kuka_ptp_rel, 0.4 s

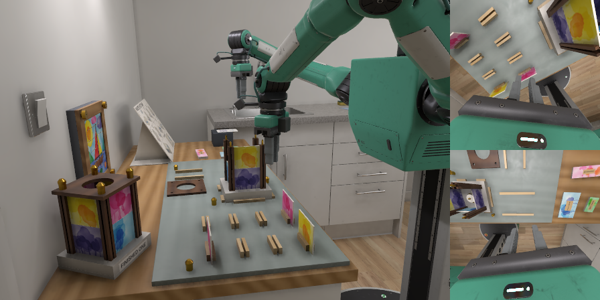R joints 129 72 -107 112 -70 104 -149, 468 -403 1111, 0 1 -100, 18 -98 -1, 31. L joints 126 22 -121 117 115 -63 38, 467 56 981, 1 0 -100, -66 -75 0, 17. Torso joints 576. Base. Camera 688 881 1225, -11 -96 -25, -99 12 -3

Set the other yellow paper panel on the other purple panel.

R: PTP_REL {A1 -0.08, A2 0.11, A3 -0.05, A4 0.06, A5 -0.10, A6 -0.09, A7 -0.07}
L: PTP_REL {A1 -0.41, A2 13.37, A3 -3.77, A4 9.19, A5 -7.89, A6 -0.93, A7 -23.78}
SET_torso({t1 1.0})
